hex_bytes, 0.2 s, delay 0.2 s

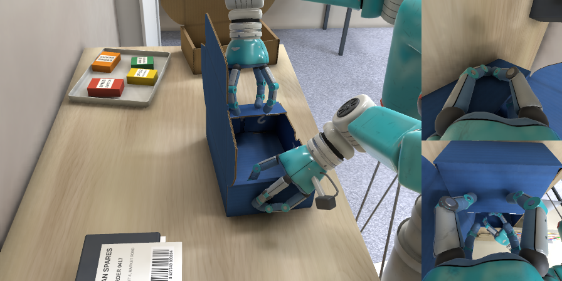R 73 460 707, 5 91 -41, 82 -27 -51, 68, tips 0 -41 123, 40 0 123, 0 40 123, -40 0 123. L 86 540 531, -71 70 -9, -39 -50 -77, 11, tips 0 6 122, 6 0 122, 0 -19 120, -18 0 121. Base. Camera 573, 0 61 79, 100 0 0

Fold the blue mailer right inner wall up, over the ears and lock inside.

8D87817D98027DA83375D800800800800800800800800800800800800800800800800800800FFF800800800800800800800800800800800800800800800
